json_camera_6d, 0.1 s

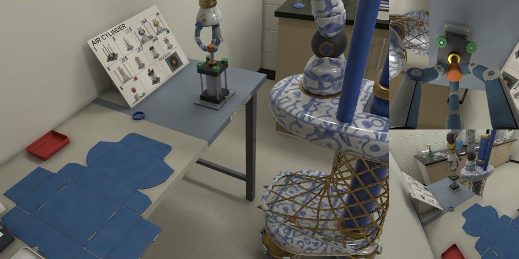R 60 -300 1247, 10 79 61, -61 -44 66, 21, tips 0 -18 146, 16 10 146, -16 10 146. Base. Camera 1580, -10 -78 -61
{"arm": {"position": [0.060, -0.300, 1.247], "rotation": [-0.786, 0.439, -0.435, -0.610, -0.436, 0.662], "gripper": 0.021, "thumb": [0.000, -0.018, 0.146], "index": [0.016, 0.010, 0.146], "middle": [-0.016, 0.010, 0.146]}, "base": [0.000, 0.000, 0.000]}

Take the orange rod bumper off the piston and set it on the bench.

{"arm": {"position": [0.057, -0.315, 1.236], "rotation": [-0.789, 0.437, -0.432, -0.606, -0.438, 0.664], "gripper": 0.007, "thumb": [0.000, -0.002, 0.139], "index": [-0.001, -0.001, 0.135], "middle": [0.001, -0.001, 0.135]}, "base": [0.000, 0.000, 0.000]}
